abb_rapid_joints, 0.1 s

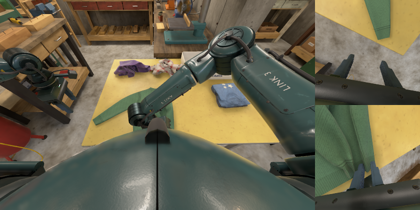R joints 93 -7 -123 104 -85 87 107, 283 -46 845, 1 -53 -85, 2 -85 53, 16. L joints 95 80 -102 113 -92 83 -43, 385 386 937, 0 0 -100, -97 -24 0, 65. Torso joints 406. Base. Head 0 54. Camera 102 0 1323, 58 0 -81, 0 -100 0
T_ROB_R: MoveAbsJ [93.2,-6.9,-123.1,104.3,-84.6,87.2,107.3], vmax, fine, tool0;
T_ROB_R: g_MoveTo 16.4;
T_ROB_L: MoveAbsJ [94.6,79.8,-101.7,112.5,-92.0,83.0,-43.4], vmax, fine, tool0;
T_ROB_L: g_MoveTo 64.6;
Set_torso [405.6];
Set_base [0.0,0.0,0.0];
Set_head [0.0,54.3];

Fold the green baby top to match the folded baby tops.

T_ROB_R: MoveAbsJ [93.4,-6.9,-123.0,104.4,-84.5,87.2,107.3], vmax, fine, tool0;
Set_base [-0.2,0.0,0.0];
